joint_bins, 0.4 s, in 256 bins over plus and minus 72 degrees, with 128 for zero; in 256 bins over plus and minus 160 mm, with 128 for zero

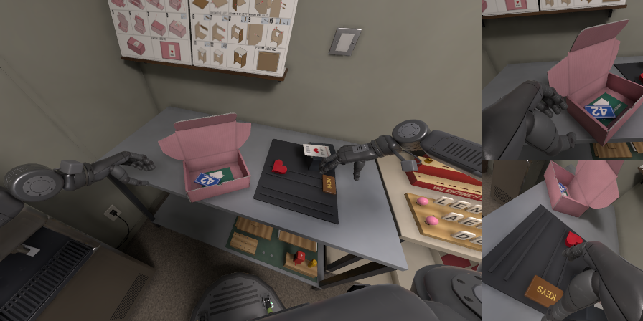R joints 61 91 -69 95 124 -61 -67, 378 -453 916, 0 0 -100, 52 86 0, 96, tips 15 -13 122, 24 106 124, 6 106 125, -10 41 66, -22 39 59. L joints 52 72 -55 114 91 -35 26, 465 207 972, 0 -59 -81, -96 24 -17, 41, tips 15 -19 124, 21 -75 125, 4 -75 125, -13 -75 121, -28 -77 109. Torso joints 290. Base. Head -12 44. Camera 91 -18 1381, 67 -15 -73, -21 -98 1

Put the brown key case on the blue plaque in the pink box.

123 126 125 125 130 134 121 255 128 128 128 128 128 128 128 128 128 128 128 128 128 128 128 127 128 128 128 129 129 127 108 128 128 128 128 128 128 128 128 128 128 128 128 128 128 128 128 128 128 128 128 128
